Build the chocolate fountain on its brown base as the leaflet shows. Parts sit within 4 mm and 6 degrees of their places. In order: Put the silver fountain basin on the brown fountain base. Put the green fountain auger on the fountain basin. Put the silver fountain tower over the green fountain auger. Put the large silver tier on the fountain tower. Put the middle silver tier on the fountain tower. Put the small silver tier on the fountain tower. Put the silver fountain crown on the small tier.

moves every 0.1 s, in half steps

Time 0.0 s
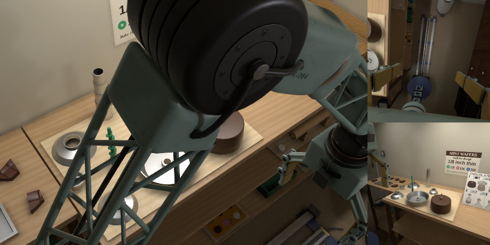C550 R587718368500600500561500421176e510556323

hold
B496500506
B486500520
B473500538
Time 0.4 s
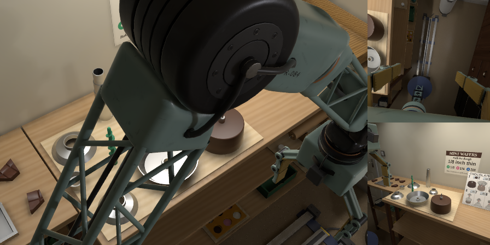C550 R581719371499600500564500423176e508556323

B462501553
B456502561
B457503561
B465505551
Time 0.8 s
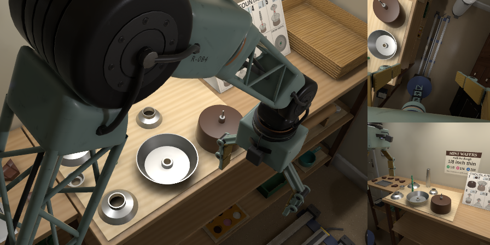C550 R549718383500600499576499435176e486556324

B477505535
B490502515
hold
hold
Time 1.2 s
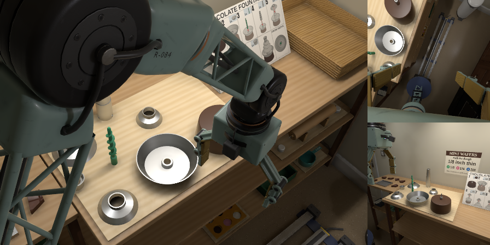C550 R541718386501600500579499439176e477555324

hold
hold
hold
hold
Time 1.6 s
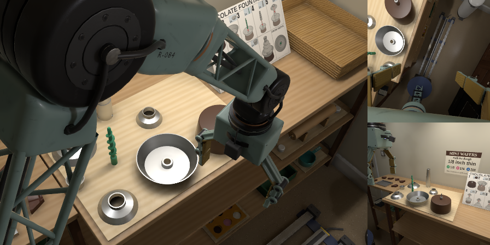C550 R541718386500600500579500438176e478556324

R493510512500500500460
R482522526500500500460
R468540549500500500460
R459552562500500500460
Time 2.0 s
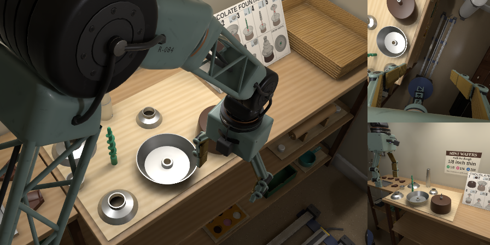C550 R536724393500600500579500438142e478558329

R453560573500500500460
R449562575502500499460
R449560575502500499460
R449560575503500501461
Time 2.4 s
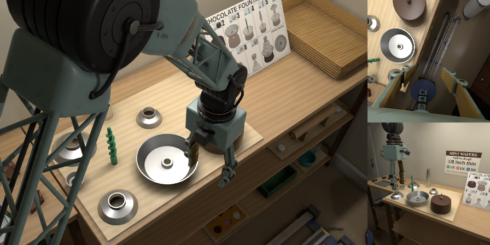C550 R526737408501600498579498438084e478564343

R450562577
R451562574
R448560573
R449562575
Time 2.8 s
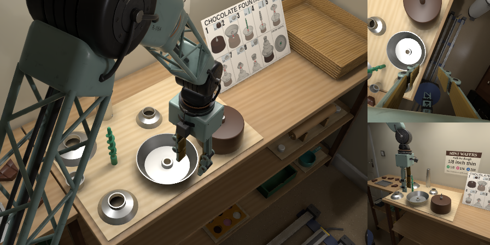C550 R515750424500600498579499438067e477573359

R451562574
R451564574
R452564572
R452566572
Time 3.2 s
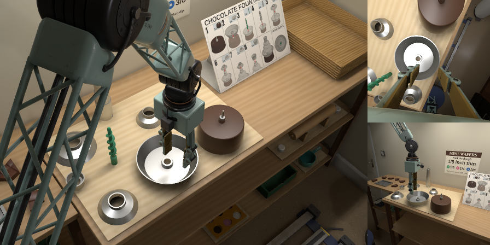C550 R505764439500600498579499438067e474584374

R459562564
R467554551
R479542534
R487530519
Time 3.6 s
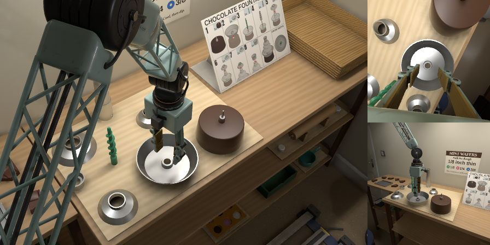C550 R499774449500600498579499438067e472594385

R497514508
hold
hold
R500498500
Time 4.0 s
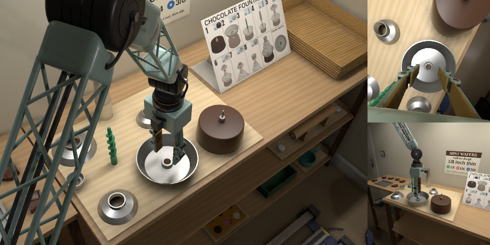C550 R498775449500600500579500438067e472595386

hold
hold
R500516500
R500534500
R503550501
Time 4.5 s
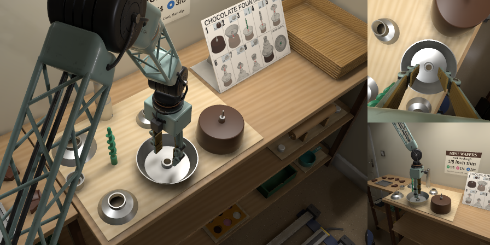C550 R498779449500600500579500438067e473597388

R503552501
R500544500
R498530501
hold
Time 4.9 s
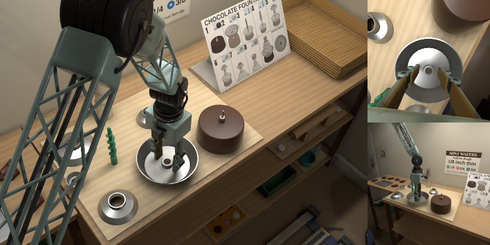C550 R499788449500600500579500438067e475603392

R500504500
hold
R499500498500500500462
hold
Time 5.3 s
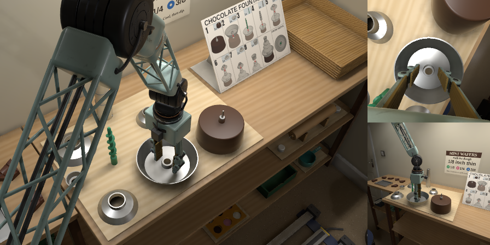C550 R498788449500600500579500438065e475603392

hold
hold
hold
hold
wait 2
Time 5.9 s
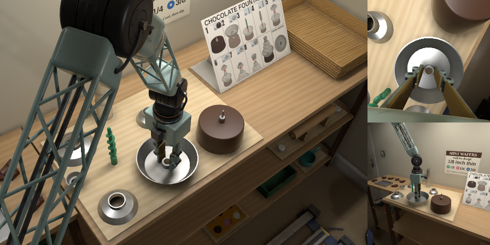C550 R498788449500600500579500438039e475603392

R500484500
R503462501
R504428503
R507404506
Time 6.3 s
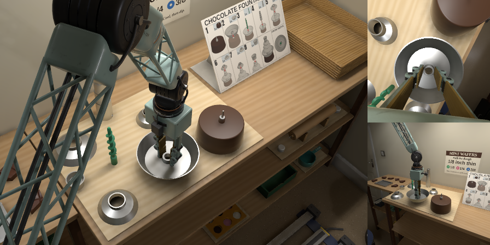C550 R499778450500600500579500438039e473598388

R514394511
R526396517
R540404528
R552414535
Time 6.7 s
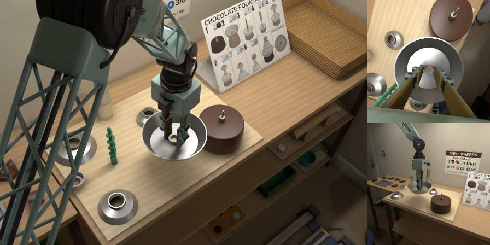C550 R505757454500600500579500438039e472588380

R564432547
R575452555
R584470560
R589484562
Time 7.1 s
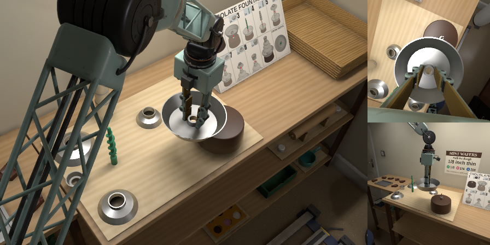C550 R521747465498600498579500438039e478592380

R590494563
R589500562
R580506557
R569510547
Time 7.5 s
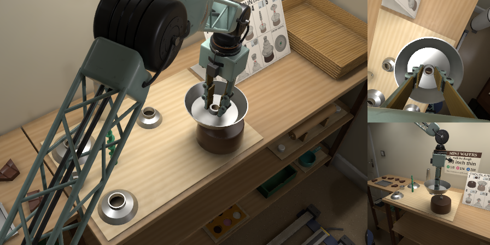C550 R539748477498600498579500438039e488605387

R546514531
R524516517
R508512507
hold
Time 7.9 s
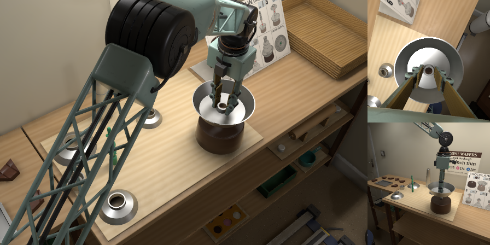C550 R543751480500600500579500438039e492611390

hold
hold
R504510505
R507524510
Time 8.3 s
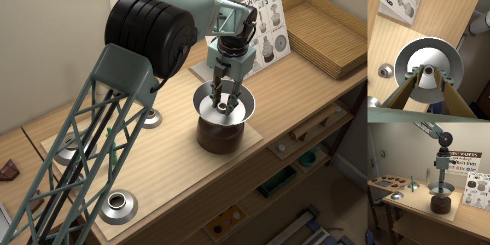C550 R544752481500600500579500438039e492612390

R509540509
R505544506
R504538503
R501530502
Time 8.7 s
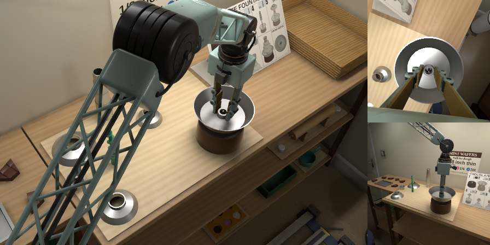C550 R545761482500600499579500438039e494618393

R500526500
R499528498
R500526500
R500520500
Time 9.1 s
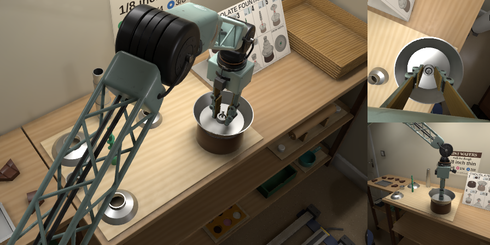C550 R545766482500600500579500438039e495621395

hold
R500502500
hold
hold
R500498500
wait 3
R500500500500500500523
hold
hold
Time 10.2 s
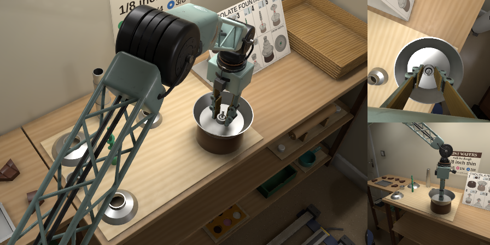C550 R545767482500600500579500438041e495621395

hold
hold
hold
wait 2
R500482500
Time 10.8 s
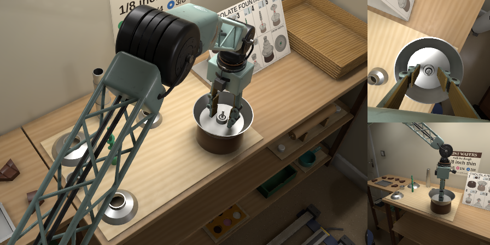C550 R545767482500600500579500438062e495621395

R500460500500500500476
R495426498
R484410494
R450420484
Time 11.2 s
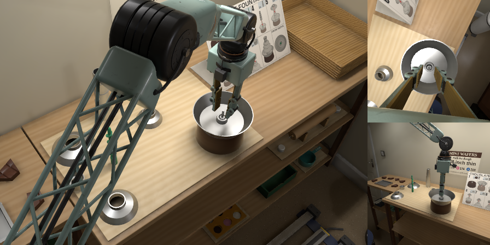C550 R544754482500600500579500438038e492613391

R415446470
R394470464
R392474463
R392476463
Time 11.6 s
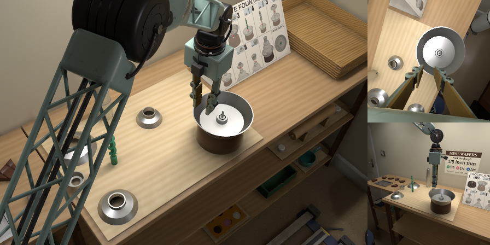C550 R524745475501600501579500438038e479597385

R392478463
R391480461
R392482463
R392482463
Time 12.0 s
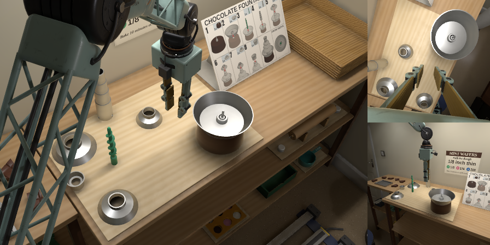C550 R502741467501600501579500438038e466585379

R392484463
R390486464
R391486461
R391486461
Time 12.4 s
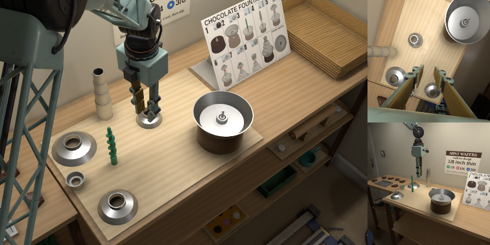C550 R479737459501600501579500438038e453576372

R392490463
R398494467
R413500471
R439506478
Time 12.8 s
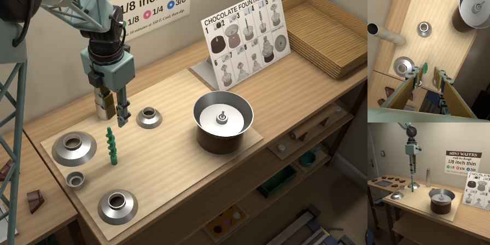C550 R458736452502600501579499438038e441570367

R464512489
R482510495
hold
hold
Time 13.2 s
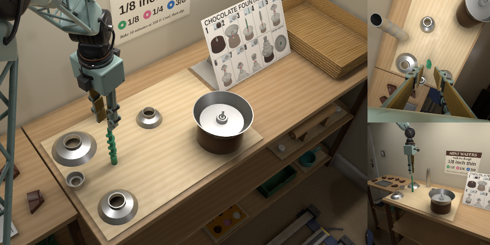C550 R453737450501600500579500438038e439570368

hold
R503514501
R504530500
R504546500
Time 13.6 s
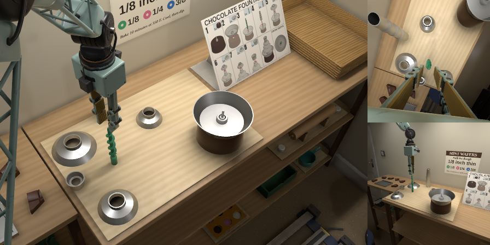C550 R453740450500600500579500438038e440571369

R503548501
R500538500
R500526500
hold
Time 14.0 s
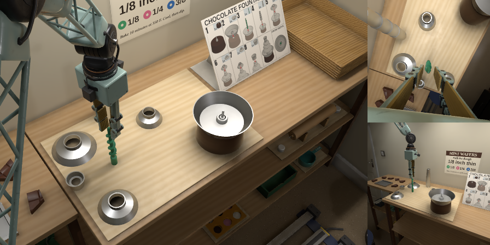C550 R454748451500600499579500438038e441575374

R500502500
hold
R499500498500500500462
hold
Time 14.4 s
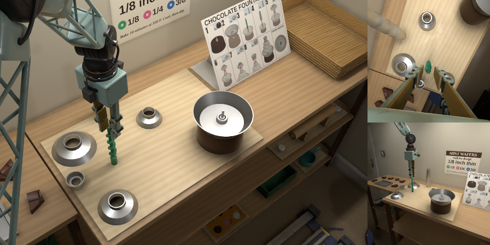C550 R454749450500600500579500438038e441575374

hold
hold
hold
hold
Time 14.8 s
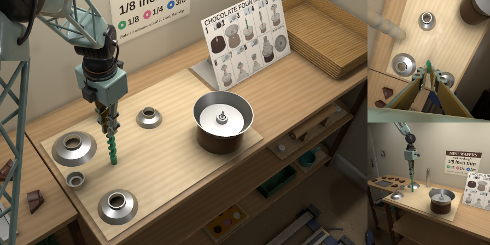C550 R454749450500600500579500438011e441575374

hold
hold
R500484500
R500460500
R500426500
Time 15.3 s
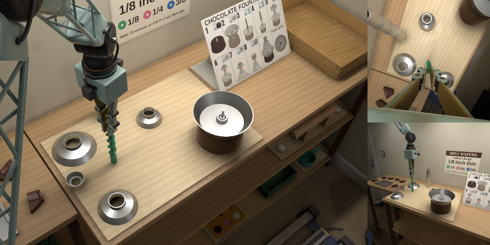C550 R454745450500600500579500438011e441573372

R503406501
R517398507
R536406514
R565430525
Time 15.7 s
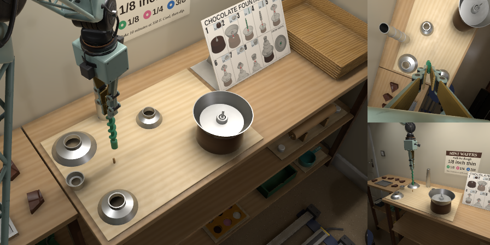C550 R457725452500600500579500438011e440566362

R588450531
R603466535500500500500
R606474536
R608480537
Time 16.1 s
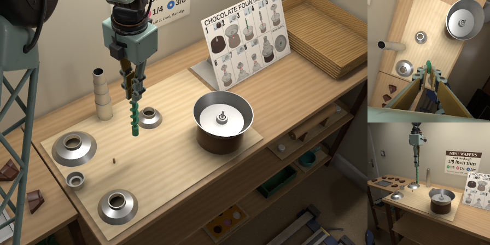C550 R476716458498600499579501438011e450568363

R608484537
R608486537
R607486538
R607488540
